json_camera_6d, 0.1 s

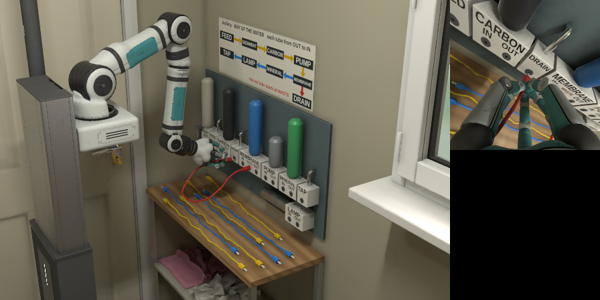R -7 32 2414, 75 25 61, 39 58 -71, 3, tips 0 -7 144, 6 0 142, 2 9 144, -8 10 147, -9 -8 146. Base. Camera 1956, -1 -93 -38
{"arm": {"position": [-0.007, 0.032, 2.414], "rotation": [0.533, -0.775, -0.341, 0.392, 0.583, -0.712], "gripper": 0.003, "thumb": [0.000, -0.007, 0.144], "index": [0.006, 0.000, 0.142], "middle": [0.002, 0.009, 0.144], "ring": [-0.008, 0.010, 0.147], "little": [-0.009, -0.008, 0.146]}, "base": [0.000, 0.000, 0.000]}

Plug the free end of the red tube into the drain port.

{"arm": {"position": [0.001, 0.029, 2.418], "rotation": [0.524, -0.776, -0.350, 0.392, 0.585, -0.710], "gripper": 0.036, "thumb": [0.000, 0.019, 0.123], "index": [-0.026, 0.008, 0.110], "middle": [-0.017, -0.024, 0.108], "ring": [0.018, -0.024, 0.107], "little": [0.028, 0.011, 0.107]}, "base": [0.000, 0.000, 0.000]}
